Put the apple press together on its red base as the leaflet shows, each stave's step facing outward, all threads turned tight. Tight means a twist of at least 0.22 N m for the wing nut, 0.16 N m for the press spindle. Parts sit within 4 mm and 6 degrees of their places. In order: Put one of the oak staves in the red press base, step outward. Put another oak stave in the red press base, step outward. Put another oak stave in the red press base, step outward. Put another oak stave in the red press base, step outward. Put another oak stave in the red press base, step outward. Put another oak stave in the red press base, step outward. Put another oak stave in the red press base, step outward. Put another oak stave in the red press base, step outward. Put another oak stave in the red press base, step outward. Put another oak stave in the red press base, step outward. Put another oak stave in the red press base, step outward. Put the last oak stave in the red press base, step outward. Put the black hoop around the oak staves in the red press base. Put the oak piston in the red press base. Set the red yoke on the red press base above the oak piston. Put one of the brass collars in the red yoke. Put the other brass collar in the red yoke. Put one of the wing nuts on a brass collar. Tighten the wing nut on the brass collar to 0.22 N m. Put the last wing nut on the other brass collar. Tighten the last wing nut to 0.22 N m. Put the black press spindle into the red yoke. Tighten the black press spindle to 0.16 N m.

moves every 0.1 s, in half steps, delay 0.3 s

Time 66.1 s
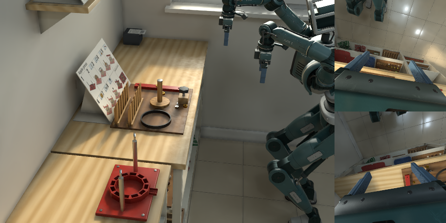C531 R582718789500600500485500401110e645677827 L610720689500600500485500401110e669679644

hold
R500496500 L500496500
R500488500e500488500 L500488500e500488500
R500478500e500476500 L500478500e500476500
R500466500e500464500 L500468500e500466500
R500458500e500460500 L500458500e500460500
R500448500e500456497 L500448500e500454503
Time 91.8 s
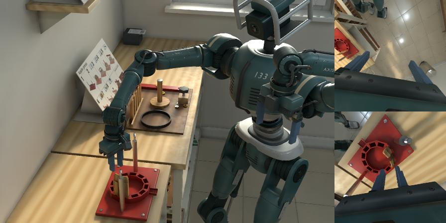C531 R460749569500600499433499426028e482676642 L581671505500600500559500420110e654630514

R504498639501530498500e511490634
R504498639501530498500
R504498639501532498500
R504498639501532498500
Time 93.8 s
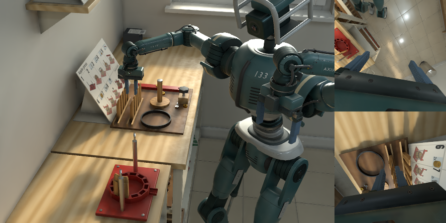C531 R465751699501600500401501516028e532689731 L581671505500600500559500420110e655630514

hold
hold
R500518500499500504500e504506501
R499538502500500507500e509510502
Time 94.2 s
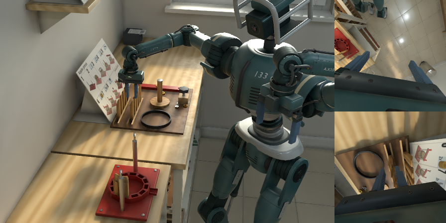C531 R465754699501600500401501517028e531689731 L581671505500600500559500420110e655630514

R499550502e504506501
R500550500
R500546500
R500538500499500502472
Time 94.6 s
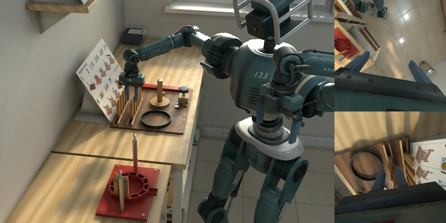C531 R464760699497600499401498517028e532690731 L581671505500600500559500419110e655630514

R500524500
R500512500
hold
hold
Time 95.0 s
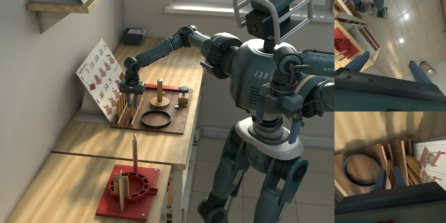C531 R464768700497600499401497517014e530690730 L581671505500600500559500420110e655630514

hold
R500476497500498500500
R499450492500496500500e512504504
R500442470500488500500e498502499
R501452440501476498500e482498494
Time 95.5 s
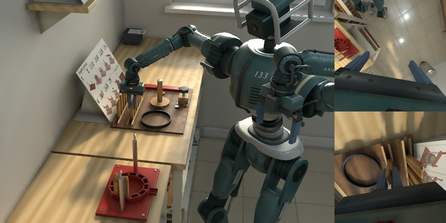C531 R464768699497600499401497516013e531689731 L581671505500600500559500420110e655630514

R497470405501460498500
R497484379501450498500
R500492369500444497500
R499490366498444499500
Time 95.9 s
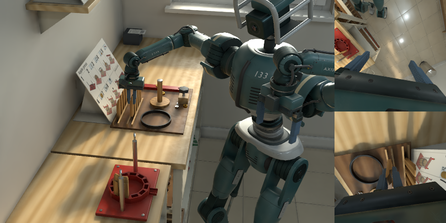C531 R464757690497600499400497504013e527689729 L581671505500600500559500420110e655630514

R499490366500444500500
R500492364500444500500
R498492365498444499500
R498490365498444499500
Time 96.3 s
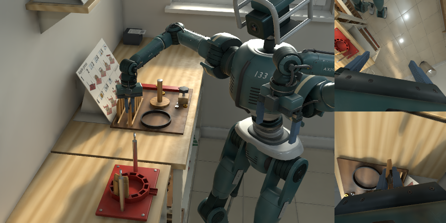C531 R464755663498600499407498464013e508681718 L581671505500600500559500420110e655630514

R498490365500444500500
R499492366500444500500
R499490366500444500500
R499490366500444500500
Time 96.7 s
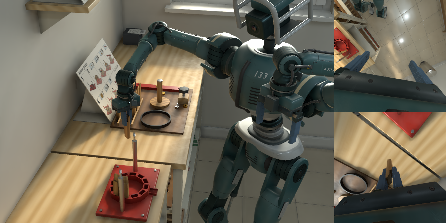C531 R463753634500600499430499429013e490675697 L581671505500600500559500420110e655630514

R501492367500444500500e472488375
R504492367500444500500
R512490369500444500500
R527490369500442500500
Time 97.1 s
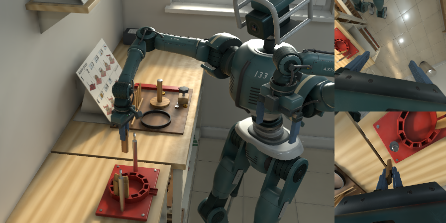C531 R463751605500600500464500407013e481673671 L581671505500600500559500420110e655630514

R542490376499442502500
R551494383499446502500
R547506405499456502500
R535522431500468500500
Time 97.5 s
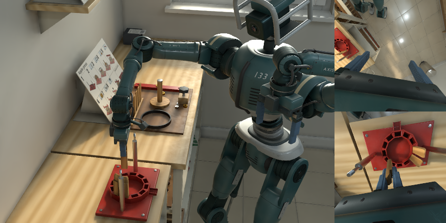C531 R467750577500600500506500400013e481674645 L581671505500600500559500420110e654630514

R518538463500482500500
R507544485
R501530496
R500512500
